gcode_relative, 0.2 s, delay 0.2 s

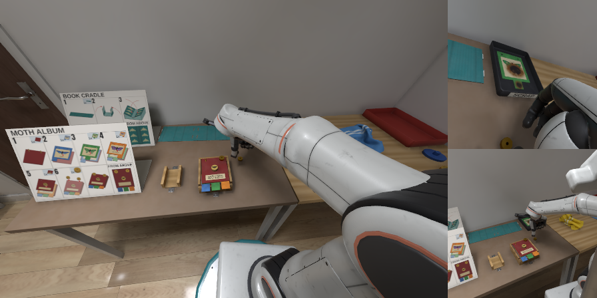R 536 112 76, 0 0 -100, 86 -51 0, 19, tips 24 38 155, 24 95 157, 9 62 106, -14 57 94, -30 56 85. Base. Camera 22 161 594, 71 4 -70, 6 -100 0

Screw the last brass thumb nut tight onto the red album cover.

G91 G1 X2.5 Y-1.8 Z-19.1 A0.0 B-0.3 C0.6 S18.8
